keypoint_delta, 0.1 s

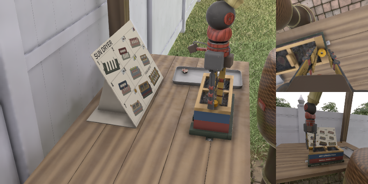R 233 541 958, 1 100 0, -49 1 -87, 35. Camera 672, -1 47 88, 100 2 0

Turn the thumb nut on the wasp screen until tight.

R500500501472500493526499503
